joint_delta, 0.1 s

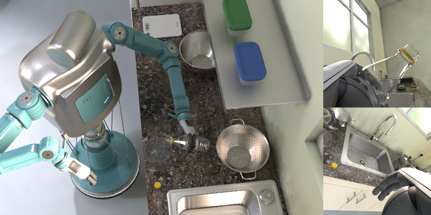R joints 100 88 -83 141 -105 72 -133, 361 -299 1186, 0 0 -100, 98 18 0, 56, tips 15 11 124, 24 82 125, 6 82 125. L joints 39 40 -57 91 53 2 35, 562 88 1059, 35 -77 -53, -79 6 -61, 23, tips 16 -32 122, 21 -77 124, 4 -63 123. Torso joints 425. Camera 946 -515 2658, -32 38 -86, 77 63 -1

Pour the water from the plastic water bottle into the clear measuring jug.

R500500500500500500500499t500500500i500500500m500500500 L541513431475550549580485t501483495i500506500m500504499
